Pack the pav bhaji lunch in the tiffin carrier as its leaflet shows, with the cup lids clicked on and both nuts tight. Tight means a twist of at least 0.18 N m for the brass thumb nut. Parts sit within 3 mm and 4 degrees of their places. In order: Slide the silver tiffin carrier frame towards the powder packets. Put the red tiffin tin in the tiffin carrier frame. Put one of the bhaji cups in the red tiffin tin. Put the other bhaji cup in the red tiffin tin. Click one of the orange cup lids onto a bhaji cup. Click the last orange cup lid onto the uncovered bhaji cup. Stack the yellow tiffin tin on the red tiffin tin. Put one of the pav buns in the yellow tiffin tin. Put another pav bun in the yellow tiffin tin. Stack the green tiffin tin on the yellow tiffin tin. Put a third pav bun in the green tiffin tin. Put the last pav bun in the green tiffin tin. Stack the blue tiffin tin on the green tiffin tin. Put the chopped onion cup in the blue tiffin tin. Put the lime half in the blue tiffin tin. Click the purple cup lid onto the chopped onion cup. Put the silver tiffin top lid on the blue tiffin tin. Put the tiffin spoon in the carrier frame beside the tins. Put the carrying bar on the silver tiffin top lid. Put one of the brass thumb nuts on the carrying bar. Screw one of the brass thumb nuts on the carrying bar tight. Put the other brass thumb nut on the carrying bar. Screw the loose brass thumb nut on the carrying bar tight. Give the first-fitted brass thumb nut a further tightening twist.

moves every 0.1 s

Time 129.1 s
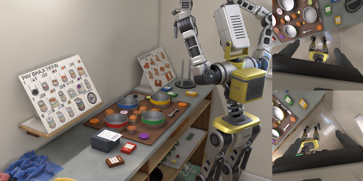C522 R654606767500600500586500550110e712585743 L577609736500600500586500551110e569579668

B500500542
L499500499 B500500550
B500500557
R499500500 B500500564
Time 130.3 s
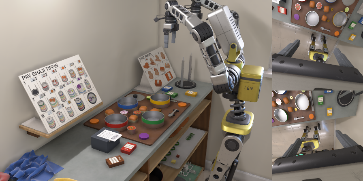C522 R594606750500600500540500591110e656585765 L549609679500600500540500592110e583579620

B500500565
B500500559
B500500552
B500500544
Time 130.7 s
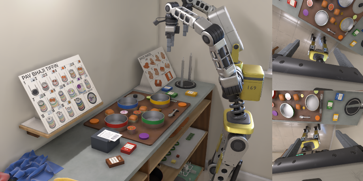C522 R579606738500600500523500597110e637585764 L548609661500600500522500597110e592579609

B500500535
R501500501 L500500501 B500500525
B500500515
L500500502
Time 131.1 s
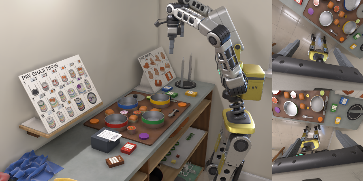C522 R574606733500600500515500599110e629585763 L549609653500600500514500599110e597579605

hold
hold
hold
hold
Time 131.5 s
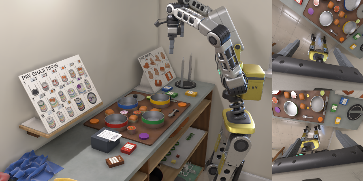C522 R573606733500600500515500599110e629585763 L549609653500600500514500599110e597579605

R499505509500509500460
R498510519500520501460
R497513526500527501460
R497515530500530501482
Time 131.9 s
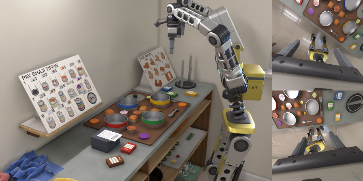C522 R572610741499600500545501589070e632586766 L549609653500600500514500599110e597579605

R498516531501532501500
R498516531501533501500
R499516531501532500500
R500516531501532500500
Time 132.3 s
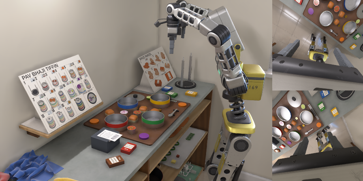C522 R572617754499600502579500562062e637589770 L549609653500600500514500599110e597579605

R501516531501532501500
R501516531501533501500
R502516530501533500500
R503516530502532500500e506507508
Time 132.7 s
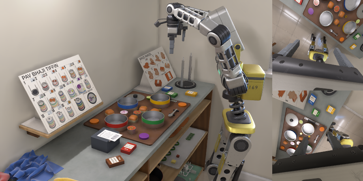C522 R573625769500600504600500509062e641592774 L549609653500600500514500599110e597579605

R504516530502532500500
R505516529501532500500
R506515529501532500500
R506515529502532500500
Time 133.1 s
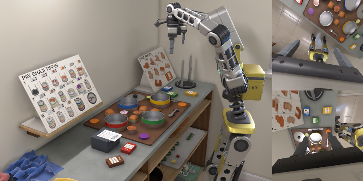C522 R575632782502600505592500460062e643594777 L549609653500600500514500599110e597579605

R507516529501533499500
R508516529501533499500
R508516529501532499500
R509516528501532499500
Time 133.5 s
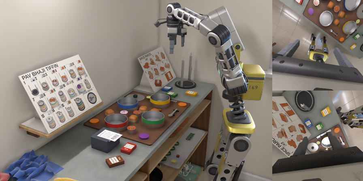C522 R578638794506600505566499425062e645596778 L549609653500600500514500599110e597579605

R510516528501532499500
R511516528501532499500
R511516527501532499500
R512516527501532499500
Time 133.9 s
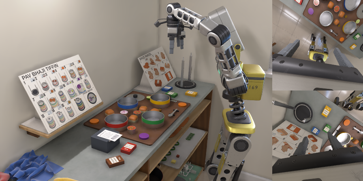C522 R583646806509600502521500402062e645599780 L549609653500600500514500599110e597579605

R513516527500532499500
R513516527500532499500
R513516526500532499500
R513516524500531499500e494498498
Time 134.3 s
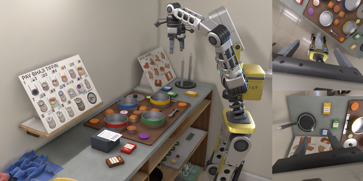C522 R590654819510599495466499406062e645602783 L549609653500600500514500599110e597579605

R511512520500524499500e488488490
R507507514501516499500e486486489
R504503507501509500500e491491493
hold
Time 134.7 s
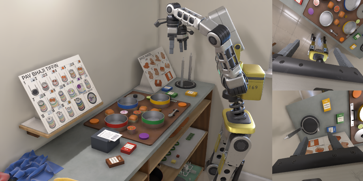C522 R592657824510599494446500416062e640598779 L549609653500600500514500599110e597579605

hold
hold
R500512498502499503478e508496497
R501525498504498507500e515493494
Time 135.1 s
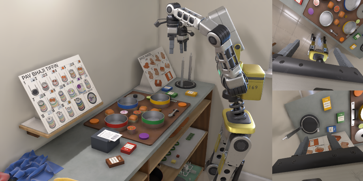C522 R593661824506600496447500415042e642597779 L549609653500600500514500599110e597579605

R502533498504498507500e513495496
R502536499503499505500e506500500
R500540499e499504503
R499541500e493507506
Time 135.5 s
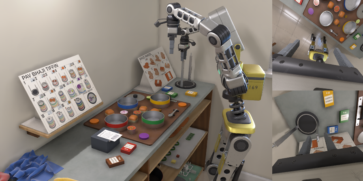C522 R593675823500600500448500414040e644597779 L549609653500600500514500599110e597579605

R500534500e492507506
R500525500e495506504
R500517500
R500511500
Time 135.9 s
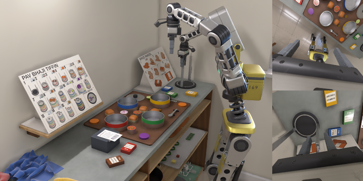C522 R593687823500600499448500414040e641600781 L549609653500600500514500599110e597579605

R500505500
hold
hold
R500500500501500500460
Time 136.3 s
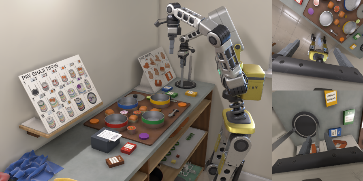C522 R593688823500600500448500414040e641600781 L549609653500600500514500599110e597579605

hold
hold
hold
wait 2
R501495500500499500500
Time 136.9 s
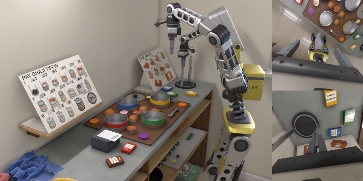C522 R593688823500600500448500415008e641600781 L549609653500600500514500599110e597579605

R502492499500497500500
R504492498501492500500
R507494495502487499500
R509494494502484499500
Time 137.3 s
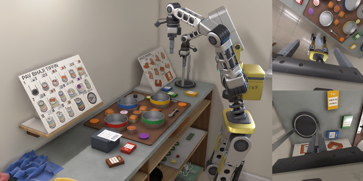C522 R595687822500600499459499409008e645599781 L549609653500600500514500599110e597579605

R510496494502483499500
R509497495502485499500
R508498496502488499500
R509498497502487499500e507497497
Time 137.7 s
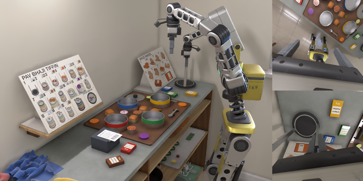C522 R599686820500600500483500401008e650599780 L549609653500600500514500599110e597579605

R510498497501485499500e509498498
R509497498501486499500e509499498
R508498498502487500500e509499498
R508498499502486500500e510499498
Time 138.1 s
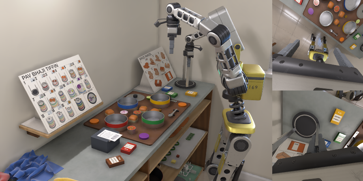C522 R603686819500600500506500400008e654599780 L549609653500600500514500599110e597579605

R509497499502486500500e509500498
R509498500502486500500e509501498
R509497501502487500500e508501498
R508497501502487500500e508501499
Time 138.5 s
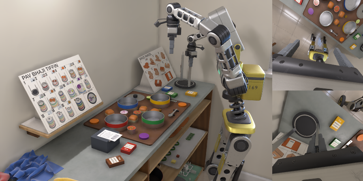C522 R607686819500600500525500403008e659600780 L549609653500600500514500599110e597579605

R509498501502486500500e508501499
R508498501502485501500e508501499
R508498502502486501500e508502499
R507497503502487500500e507502500
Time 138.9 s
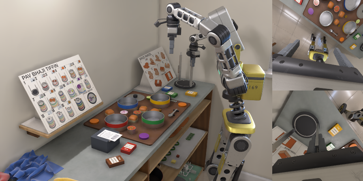C522 R610686819500600500546500411008e663601780 L549609653500600500514500599110e597579605

R507497503502487500500e506503500
R507497504502486501500e506503500
R507498504501486501500e507503500
R507498505501487501500e505503501
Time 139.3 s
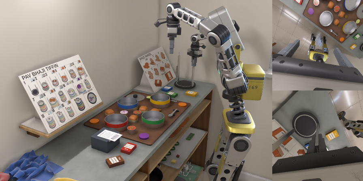C522 R614686821501600500564500423008e666603780 L549609653500600500514500599110e597579605

R506498505502487501500e505503500
R505498505502486501500e505504501
R505497505502485501500e505505501
R505497506502486502500e505505501
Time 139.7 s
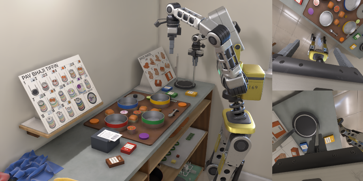C522 R616686823501600500581500442008e668605781 L549609653500600500514500599110e597579605

R504498506502488502500e504504502
R504498506501487501500e503505503
R504498507501485501500e502506503
R503497507501486502500e502506503
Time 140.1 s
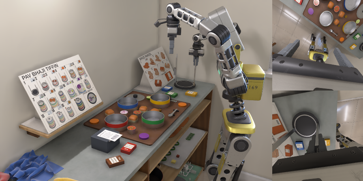C522 R618686826501600500591499458008e670608782 L549609653500600500514500599110e597579605

R502497507502487502500
R502498507502486501500
R501498507501485501500
R500498507500486502500
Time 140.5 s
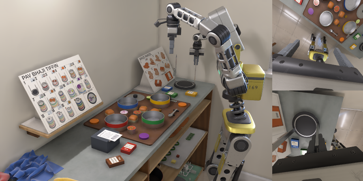C522 R619686829501600501598499479008e671610783 L549609653500600500514500599110e597579605

R500497507501488502500
R500497508501487502500
R499498509500485502500
R498498508500486502500
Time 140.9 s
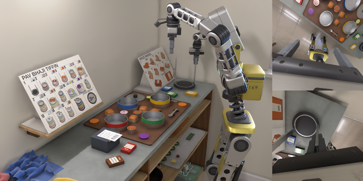C522 R619686833500600500600500501008e670614785 L549609653500600500514500599110e597579605

R498498506501488501500
R497497507501487502500
R496497508500485502500
R496498508500486502500
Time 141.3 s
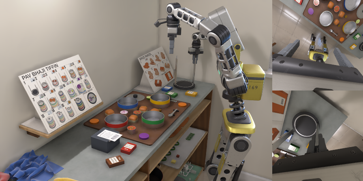C522 R618686837500600500597500525008e669617787 L549609653500600500514500599110e597579605

R497498506500487502500
R496498506500486502500
R494497507500485502500
R494498506500486501500
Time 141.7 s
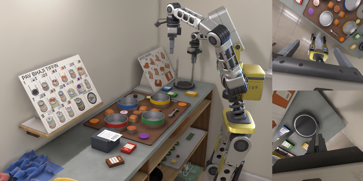C522 R616686840500600500589500546008e667620789 L549609653500600500514500599110e597579605

R495498505500488501500
R494498506500487502500
R492498506499485502500
R491498506499483502500
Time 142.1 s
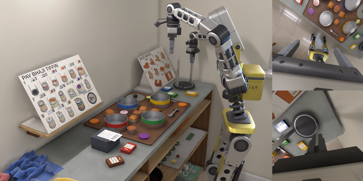C522 R613686843500600500576500565008e665624791 L549609653500600500514500599110e597579605

R491498506500484502500e490506506
R493499504500488502500
R496501502500492501500
R498503501499496501500
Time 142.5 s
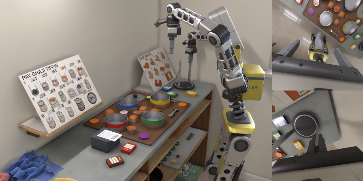C522 R611687845499600501564500577008e662626793 L549609653500600500514500599110e597579605

R499503500
R499503499499499500500
R499500498
R500500498
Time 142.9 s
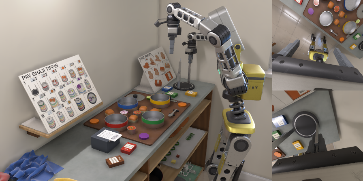C522 R611688845500600501563500577008e661627793 L549609653500600500514500599110e597579605

R499501498499500500500
R500498500500500500500
hold
hold
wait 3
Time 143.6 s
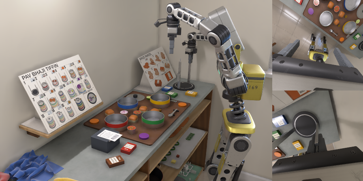C522 R611688845500600501563500578008e661627793 L549609653500600500514500599110e597579605

hold
hold
R500498500500500500532
R500500500
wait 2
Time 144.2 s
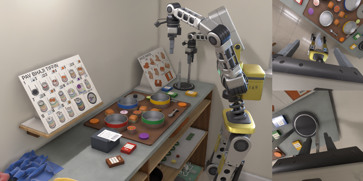C522 R611687845500600501563499578040e661627793 L549609653500600500514500599110e597579605

hold
hold
hold
R500485499499500500500
R500470498
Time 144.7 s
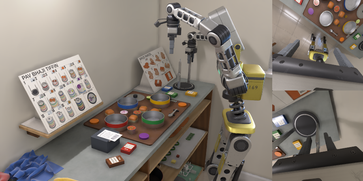C522 R611687845500600500563500578040e661627793 L549609653500600500514500599110e597579605

R500458499
R500452500
R500459500
R500472499
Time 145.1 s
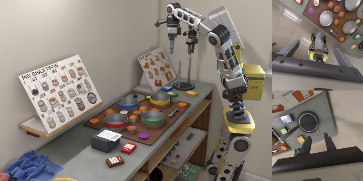C522 R611666845500600500563500577040e659623792 L549609653500600500514500599110e597579605

R500486499
R500495500
hold
hold
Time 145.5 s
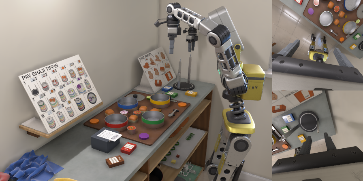C522 R611662844500600500563500577040e658622792 L549609653500600500514500599110e597579605

hold
B500500504
B499500512
B497500521
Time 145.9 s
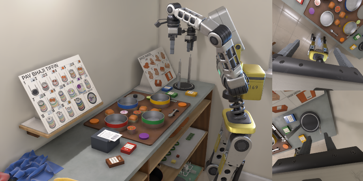C522 R606662844500600500561500579040e656622792 L550609650500600500512500599110e598579604

R499500499 B496500529
B496500536
R499500500 L500500499 B495500543
B494500550
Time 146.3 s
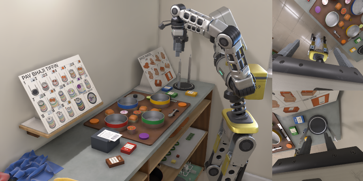C522 R587662837500600500551500586040e644622792 L554609638500600500500500600110e607579598

B494499557
R500500499 B493499563
B492500568
R499500500 B492500571
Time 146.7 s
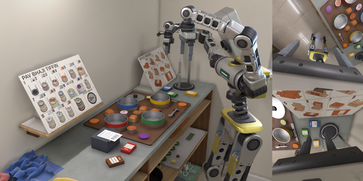C522 R558663821500600500533500594040e623622788 L565609620500600500480500598110e624579591

L501500499 B492499575
B491499578
B491499579
B491500580
